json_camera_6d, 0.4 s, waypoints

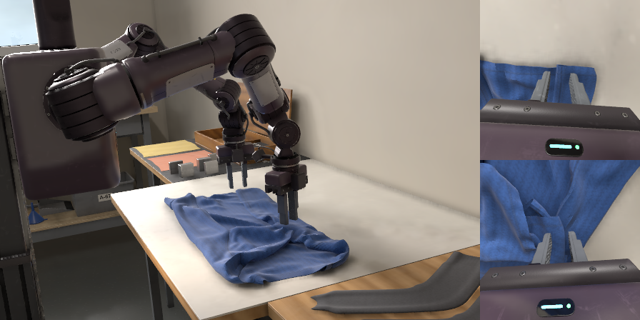R 118 138 1336, 7 97 23, 65 -22 73, 27. L -6 72 1699, 8 97 22, 98 -12 17, 31. Base. Camera 1307, -8 -97 -22
{"right": {"position": [0.118, 0.138, 1.336], "rotation": [-0.758, -0.092, 0.646, 0.648, -0.220, 0.729], "gripper": 0.027}, "left": {"position": [-0.006, 0.072, 1.699], "rotation": [-0.195, -0.205, 0.959, 0.978, -0.117, 0.174], "gripper": 0.031}, "base": [0.000, 0.000, 0.000]}

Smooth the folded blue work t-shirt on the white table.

{"right": {"position": [0.119, 0.153, 1.340], "rotation": [-0.757, -0.092, 0.647, 0.649, -0.221, 0.728], "gripper": 0.027}, "left": {"position": [-0.006, 0.088, 1.704], "rotation": [-0.190, -0.205, 0.960, 0.979, -0.116, 0.169], "gripper": 0.031}, "base": [0.000, 0.000, 0.000]}
